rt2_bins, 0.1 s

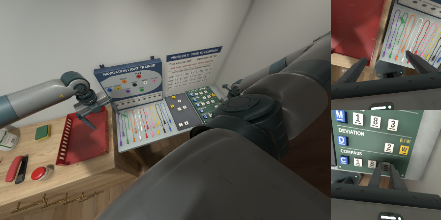R 176 -714 41, 0 0 -100, -41 -91 0, 25. L 560 -21 222, 0 0 -100, 0 -100 0, 128. Base. Camera 108 -53 752, 43 -39 -81, -67 -74 0

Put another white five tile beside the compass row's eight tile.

0 128 128 125 128 128 128 255 128 128 128 128 128 128 0 128 128 128
